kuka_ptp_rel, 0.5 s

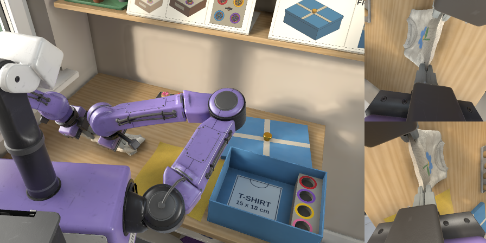R joints 118 35 78 132 -68 -99 58, 406 -62 91, 47 -2 -88, 83 -33 45, 5. L joints 170 0 27 129 -1 -16 -71, 443 51 91, 40 -26 -88, -87 21 -45, 5. Torso joints 566. Base. Camera -364 -311 841, 77 4 -64, 7 -100 1

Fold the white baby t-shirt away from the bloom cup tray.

R: PTP_REL {A1 -0.44, A2 0.63, A3 -0.74, A4 -0.98, A5 -2.11, A6 0.19, A7 -1.60}
R: GRIP(0.0)
L: PTP_REL {A1 -1.94, A2 -1.15, A3 -0.26, A4 -2.74, A5 -0.29, A6 0.00, A7 -0.08}
L: GRIP(0.0)
